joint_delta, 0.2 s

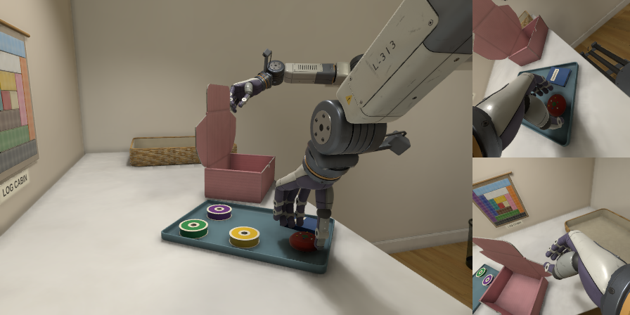R joints 53 40 -51 67 104 -46 9, 688 -178 240, -10 76 -65, 99 14 0, 12, tips 15 34 124, 21 60 126, 4 60 126, -12 60 122, -27 62 109. L joints 47 77 -99 114 54 -12 -1, 353 279 36, 1 -2 -100, -61 79 -2, 67, tips 15 -6 124, 21 -88 125, 4 -88 125, -12 -88 122, -27 -88 110. Torso joints 792. Base. Camera 277 780 265, 39 -90 -20, -92 -40 1

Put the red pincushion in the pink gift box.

R500500500500500500500501t500500500i500500500m500500500r500500500l500500500 L492493501490494506503501t500500500i500500500m500501500r500500500l500498499
